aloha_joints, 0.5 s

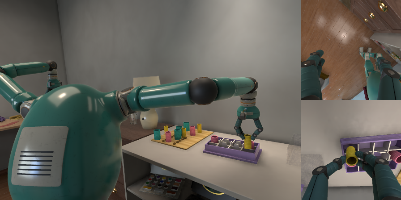R joints 124 146 -110 83 99 -83 -99, 171 -741 113, 9 -3 -100, 51 86 2, 19, tips 0 -18 145, 12 18 146, -12 17 147. L joints 32 124 12 107 -52 97 -60, 376 379 299, 0 0 -100, 0 -100 0, 126, tips 0 75 145, 12 -74 147, -12 -74 147. Torso joints 407. Base. Camera -668 -456 404, 98 18 -12, 17 -98 -7
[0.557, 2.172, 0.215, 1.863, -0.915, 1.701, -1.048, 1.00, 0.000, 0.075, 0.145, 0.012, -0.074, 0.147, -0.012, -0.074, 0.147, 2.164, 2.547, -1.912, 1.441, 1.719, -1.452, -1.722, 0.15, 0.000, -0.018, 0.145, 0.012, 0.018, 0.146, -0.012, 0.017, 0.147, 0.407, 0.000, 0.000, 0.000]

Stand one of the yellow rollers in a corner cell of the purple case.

[0.553, 2.173, 0.215, 1.863, -0.915, 1.697, -1.049, 1.00, 0.000, 0.075, 0.145, 0.012, -0.074, 0.147, -0.012, -0.074, 0.147, 2.132, 2.535, -1.945, 1.432, 1.761, -1.400, -1.744, 0.03, 0.000, -0.002, 0.139, 0.012, 0.006, 0.143, -0.012, 0.004, 0.142, 0.408, 0.000, 0.000, 0.000]
